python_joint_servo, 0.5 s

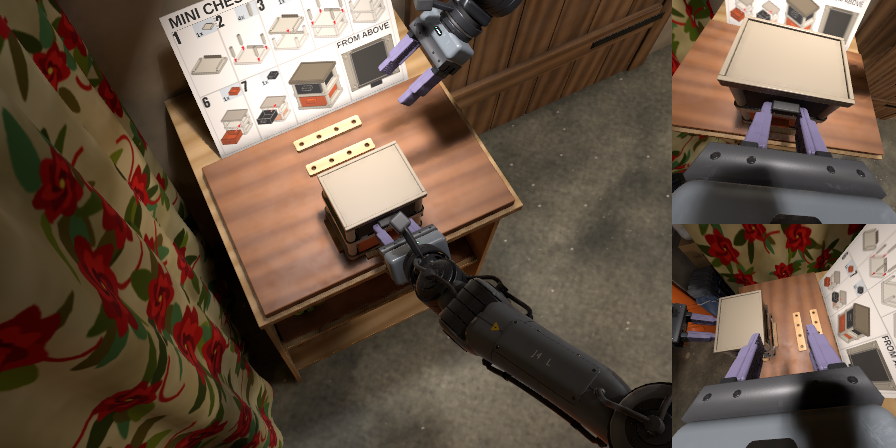R joints 21 23 -30 119 -54 -60 -110, 518 -43 998, 66 39 -64, 51 -86 0, 60. L joints 71 58 -112 102 -5 5 -115, 512 167 879, 41 -69 -60, -86 -51 0, 35. Torso joints 616. Base. Camera 495 607 1887, 10 -40 -91, -99 -10 -7
right.servo_j([0.366, 0.405, -0.520, 2.076, -0.945, -1.047, -1.928])
right.gripper.move(0.060)
left.servo_j([1.247, 1.017, -1.962, 1.776, -0.084, 0.079, -2.004])
left.gripper.move(0.035)
torso.move(0.616)
base.move(0.000, 0.000, 0.000)

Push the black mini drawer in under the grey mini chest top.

right.servo_j([0.367, 0.405, -0.519, 2.076, -0.946, -1.047, -1.927])
left.servo_j([1.244, 1.016, -1.960, 1.779, -0.081, 0.068, -2.000])
left.gripper.move(0.054)
